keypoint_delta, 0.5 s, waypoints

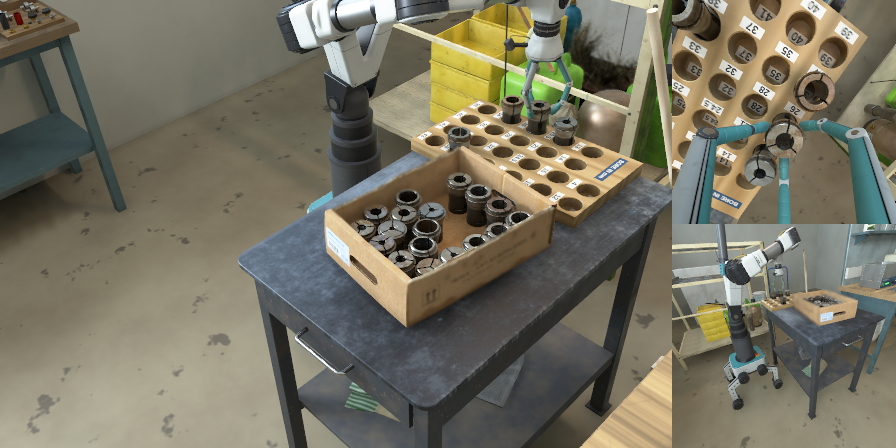R 434 900 1537, 1 100 0, 72 -1 70, 50, tips 0 -30 199, 28 16 199, -28 16 199. Base. Camera 1771, -5 62 78, 100 8 0

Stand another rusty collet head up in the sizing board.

R500516500511500510489500490t500518495i474486492m526485492 B500500500
